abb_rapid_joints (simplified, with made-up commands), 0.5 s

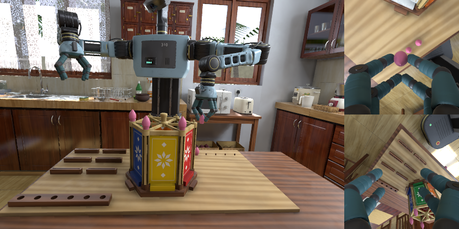R joints 84 69 -73 115 -86 91 81, 444 -257 343, 9 13 -99, -82 57 0, 60, tips 19 -38 131, 19 38 131, -19 38 131, -19 -38 131. L joints 69 82 -90 135 -109 75 -58, 342 271 193, 7 -2 -100, -41 -91 -1, 17, tips 19 15 130, 19 -18 131, -19 -6 127, -19 6 127. Torso joints 819. Base. Camera 1070 273 347, -96 -18 -20, -20 98 4
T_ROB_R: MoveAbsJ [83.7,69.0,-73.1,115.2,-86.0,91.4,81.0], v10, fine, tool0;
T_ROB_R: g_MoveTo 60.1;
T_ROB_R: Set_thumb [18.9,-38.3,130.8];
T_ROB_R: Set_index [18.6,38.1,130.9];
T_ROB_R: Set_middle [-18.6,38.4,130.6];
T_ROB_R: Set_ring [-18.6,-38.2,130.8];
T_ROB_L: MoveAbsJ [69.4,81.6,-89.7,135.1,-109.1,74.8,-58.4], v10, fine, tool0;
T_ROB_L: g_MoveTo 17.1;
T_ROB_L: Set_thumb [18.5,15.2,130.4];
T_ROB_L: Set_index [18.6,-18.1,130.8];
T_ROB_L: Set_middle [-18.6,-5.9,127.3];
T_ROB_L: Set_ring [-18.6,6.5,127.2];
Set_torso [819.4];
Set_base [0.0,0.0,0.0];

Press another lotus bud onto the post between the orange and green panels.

T_ROB_R: MoveAbsJ [83.8,69.0,-73.0,115.2,-85.9,91.5,81.0], v10, fine, tool0;
T_ROB_R: g_MoveTo 60.8;
T_ROB_R: Set_thumb [19.0,-38.8,130.7];
T_ROB_R: Set_index [18.6,38.8,130.7];
T_ROB_R: Set_middle [-18.6,39.2,130.3];
T_ROB_R: Set_ring [-18.6,-39.0,130.6];
T_ROB_L: MoveAbsJ [83.0,59.7,-84.8,125.4,-96.1,88.6,-48.9], v300, fine, tool0;
T_ROB_L: g_MoveTo 2.1;
T_ROB_L: Set_thumb [18.5,5.3,126.1];
T_ROB_L: Set_index [18.6,-1.9,124.1];
T_ROB_L: Set_middle [-18.6,-0.9,124.4];
T_ROB_L: Set_ring [-18.6,1.9,124.5];
Set_torso [818.3];
Set_base [0.0,0.1,0.0];
